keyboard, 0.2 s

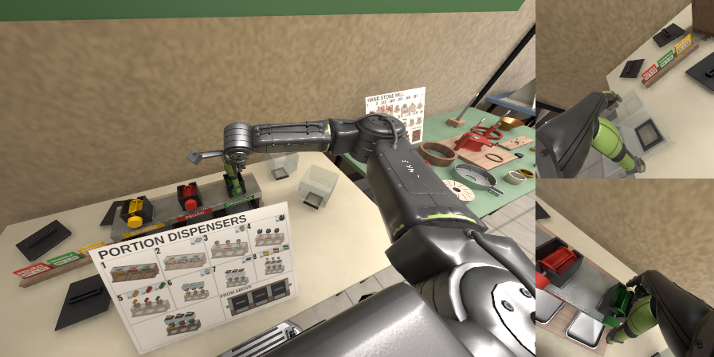R -112 423 419, 3 100 -6, -38 7 92, 65, tips 15 -8 124, 15 101 125, 6 43 74, -10 40 66, -22 39 60. L -743 471 -23, 0 100 -1, 37 -1 -93, 96, tips 16 16 120, 21 -114 119, 4 -111 124, -12 -112 118, -28 -105 102. Base. Head -21 45. Camera 616, 0 71 71, 100 0 0

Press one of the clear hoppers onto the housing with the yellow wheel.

R> r35 L> d13 r27 w15 thumb -1 -3 1 index 0 2 0 middle 0 1 0 little 0 -2 -1
